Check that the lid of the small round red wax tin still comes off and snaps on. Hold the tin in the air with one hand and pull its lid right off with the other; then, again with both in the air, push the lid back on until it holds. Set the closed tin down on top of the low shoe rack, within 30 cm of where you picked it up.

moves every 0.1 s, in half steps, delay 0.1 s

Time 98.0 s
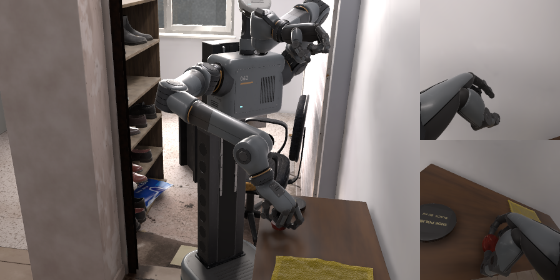C522 R549664502495599509579510439021t517522607i526572609m506545563r486543556e471595575 L571555539519559421409541508021t516479624i526428625m506456575r487460566e593539653

R502506501
R500506500
R500506500
R499506502
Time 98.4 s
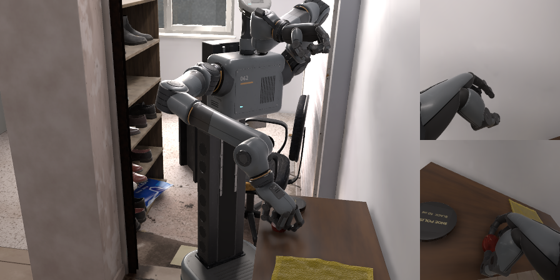C522 R549665502495599509579510439021t517522607i526572609m506545563r486543556e472596575 L571555539519559421409541508021t516479624i526428625m506456575r487460566e593539653

R499506502
R500504500
R500504500
R500504500
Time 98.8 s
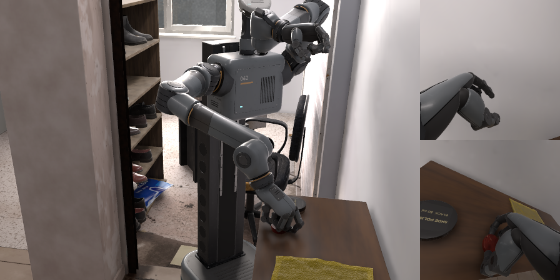C522 R549666502495599509579510439021t517522607i526572609m506545563r486543556e472596575 L571555539519559421409541508021t516479624i526428625m506456575r487460566e593539653

hold
R500500500t502511496i499489496r500500501
hold
Rt502513496i499487496
hold
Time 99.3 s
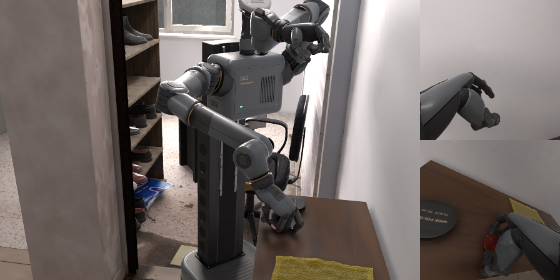C522 R549667502495599509579510439020t517522607i526571609m506545563r486543556e472597575 L571555540519559421409541508021t516479624i526428625m506456575r487460566e593539653

hold
hold
R499500502t502507498i500493498
Rt500501500i500499500
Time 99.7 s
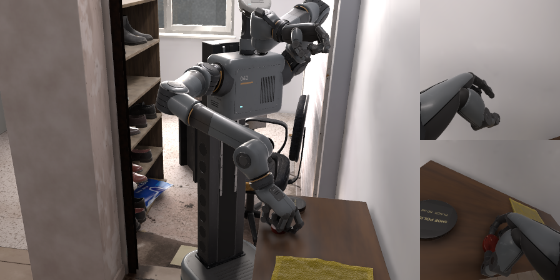C522 R549666502495599509579510439020t516522607i526571609m506545563r486543557e472597575 L571555540519559421409541508021t516479624i526428625m506456575r487460566e593539653

Rt500499500i500501500
Rt500498500i500501500
Rt500497500i500502500
Rt500497500i500502500
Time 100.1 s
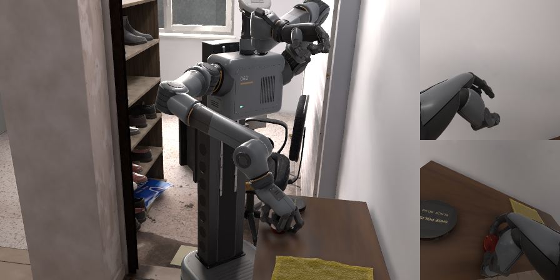C522 R549666502495599509579509439022t516521608i526573609m506545563r486543557e471597575 L571555540519559421409541508021t516479624i526428625m506456575r487460566e593539653

Rt500492503i500508502m500499504r500499503
Rt501493503i501506502m500498507r500498506
Rt501495502m500498507r500497507
Ri500503502m500499507r500498506
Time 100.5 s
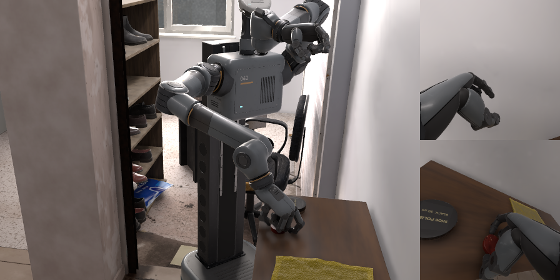C522 R549666502495599509579509439031t516514610i527578610m506544566r487542559e471597575 L571555539519559421409541508021t516479624i526428625m506456575r487460566e593539653

Rm500500505r500499504
Ri500503501r500500503
R502494501i500503501m500501502
R502478501i500504501
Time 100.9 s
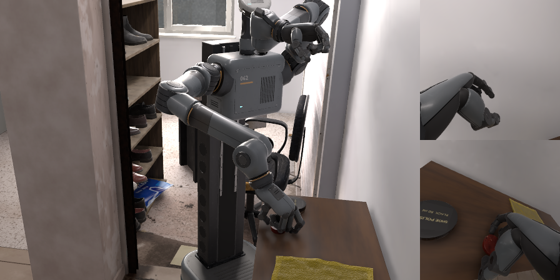C522 R549666502495599509579509439033t517512610i527579611m506543574r487540566e471596575 L571555540519558421409541508021t516479624i526428625m506456575r487460566e593539653

R499454502i500501500
R492430505i500499500
R486416514
R478418517
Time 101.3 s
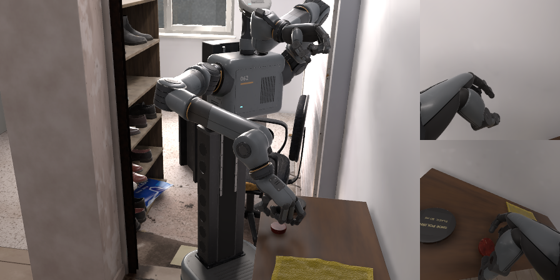C522 R548657503495599509579509439034t517512610i527581612m506544575r487540567e469593576 L571555539519559421409541508021t516479624i526428625m506456575r487460566e593539653

R478434517
R482454514
R488474508
R495488502
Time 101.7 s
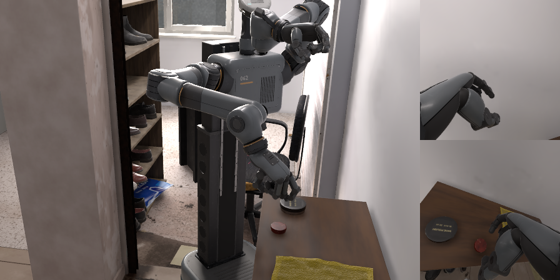C522 R544643506495599509579509439034t517512610i527580612m506544575r487540567e463587580 L571555540519558421409541508021t516479624i526428625m506456575r487460566e593539653

hold
R502500501
hold
hold
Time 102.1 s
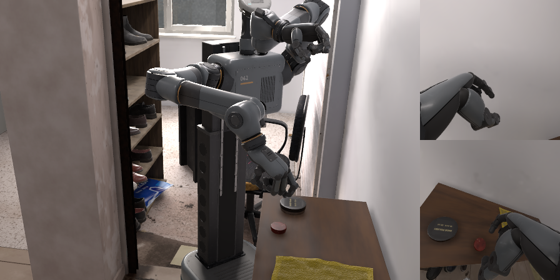C522 R543641507495599509579510439034t517512610i527580612m506544575r487540567e463587580 L571555539519559421409541508021t516479624i526428625m506456575r487460566e593539653

hold
hold
hold
hold
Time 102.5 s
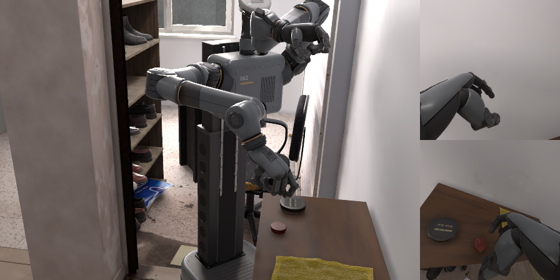C522 R543641507495599509579510439034t517512610i527580612m506544575r487540567e463587580 L571555539519559421409541508021t516479624i526428625m506456575r487460566e593539653

hold
hold
hold
hold
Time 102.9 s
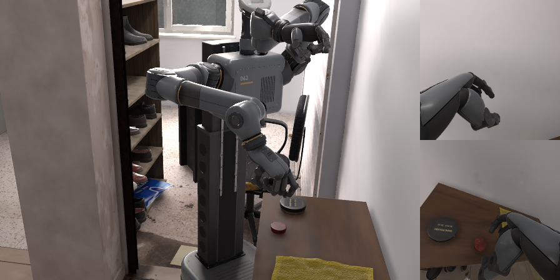C522 R543641507495599509579510439034t517512610i527580612m506544575r487540567e463587580 L571555539519559421409541508021t516479624i526428625m506456575r487460566e593539653

done
